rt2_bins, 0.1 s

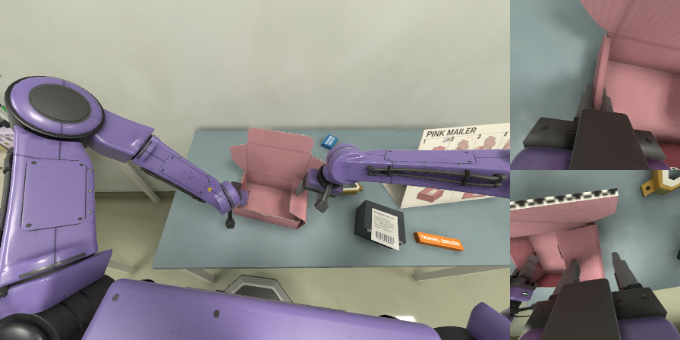R 432 -137 113, 16 16 -97, -11 -98 -18, 61. L 454 107 25, 54 -7 -84, -13 -99 0, 13. Base. Camera 123 9 615, 61 7 -79, 12 -99 0

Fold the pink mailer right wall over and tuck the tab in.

0 129 133 126 119 120 128 83 128 128 128 128 128 128 245 128 128 128
